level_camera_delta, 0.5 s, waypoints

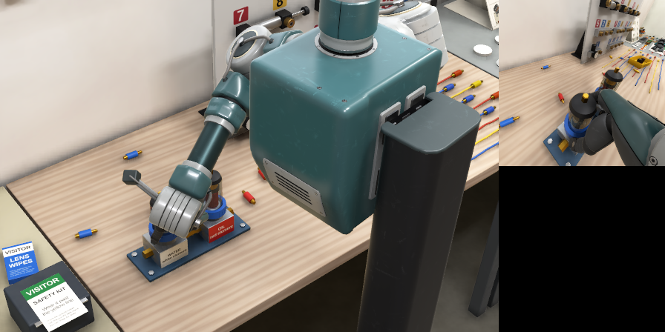R -158 1056 1110, -39 89 22, 48 0 88, 54, tips 14 10 124, 24 79 126, 6 80 125, -10 40 66, -22 39 59. Base. Camera 1136, 0 63 78, 100 -1 0

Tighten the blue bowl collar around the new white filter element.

R495500498501617500482t505540490i498480496m499480495r500500495l502500495 B500500500
